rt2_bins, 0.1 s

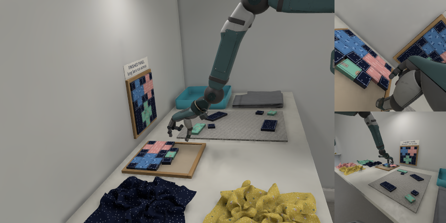R 652 -256 56, 19 -10 -98, 89 -39 22, 36, tips 15 12 124, 15 82 125, 6 43 74. Base. Camera 685 837 518, 0 -95 -30, -99 3 -10

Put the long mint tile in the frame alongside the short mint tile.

0 119 113 128 127 133 125 158 128 128 128 128 128 128 128 128 128 128 128 128
